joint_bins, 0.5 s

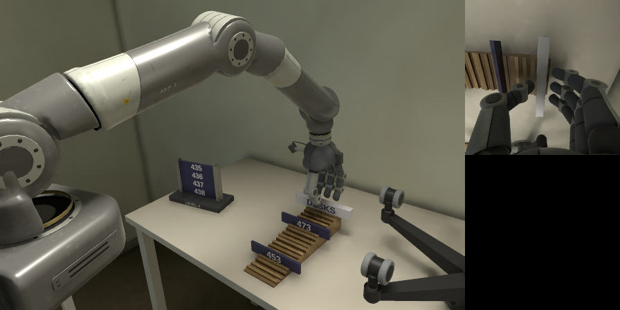R joints 25 71 10 56 -27 57 -13, 756 -249 106, 8 -2 -100, 96 -28 8, 30, tips 0 -28 176, 30 26 178, 0 26 178, -30 25 178. Torso joints 907. Base. Camera -210 -495 652, 81 45 -38, 45 -89 -8

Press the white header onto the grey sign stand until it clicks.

128 133 128 126 129 125 129 50 128 128 128 128 128 128 128 128 128 128 128 128 128 128 128 128
